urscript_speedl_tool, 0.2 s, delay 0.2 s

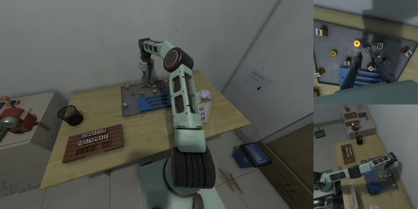R -73 529 704, 0 100 -1, 75 1 66, 28. Base. Camera 602, 0 76 65, 100 0 0

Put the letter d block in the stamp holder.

speedl(in_tool([0.000, 0.000, 0.000, 0.00, 0.00, 0.00]), a=5)
rq_move(203)
set_base([0.000, 0.000, 0.00])
